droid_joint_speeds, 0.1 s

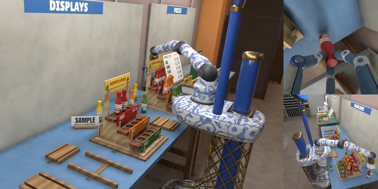R joints 43 68 22 45 -32 58 37, 620 -417 142, 13 -22 -97, 50 -83 26, 19, tips 0 -17 147, 15 8 147, -16 9 147. Torso joints 592. Base. Camera -299 1527 715, 43 -84 -32, -87 -48 9

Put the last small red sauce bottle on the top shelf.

[-0.01, -0.47, 0.15, 0.43, -0.05, 0.14, 0.10, 0.97, 0.000, 0.009, -0.010, -0.004, -0.002, -0.010, 0.000, 0.000, 0.000, 0.005, 0.000, 0.000, 0.00]
